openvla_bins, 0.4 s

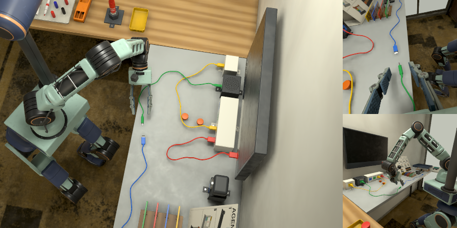R -130 -22 1792, 0 92 38, -100 2 -4, 53. Base. Camera 1721, 3 -37 -93

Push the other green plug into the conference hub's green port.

129 135 135 127 130 127 68 128 128 128
